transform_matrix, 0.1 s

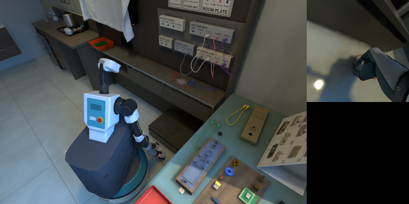R 258 -349 27, -8 -1 -100, 62 -78 -4, 3, tips 15 34 124, 16 60 125, 7 44 68, -10 41 63, -21 39 56. Base. Camera -561 -648 1643, 68 27 -68, 30 -95 -7
matrix: 0.778 0.624 -0.076 0.258 0.625 -0.780 -0.006 -0.349 -0.063 -0.043 -0.997 0.027; gripper: 0.003; thumb: 0.015 0.034 0.124; index: 0.016 0.060 0.125; middle: 0.007 0.044 0.068; ring: -0.010 0.041 0.063; little: -0.021 0.039 0.056
base: 0.000 0.000 0.000

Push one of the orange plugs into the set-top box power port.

matrix: 0.682 0.725 -0.094 0.267 0.728 -0.686 -0.012 -0.341 -0.073 -0.061 -0.995 0.035; gripper: 0.012; thumb: 0.015 0.027 0.125; index: 0.015 0.066 0.126; middle: 0.006 0.044 0.070; ring: -0.010 0.041 0.065; little: -0.021 0.039 0.060
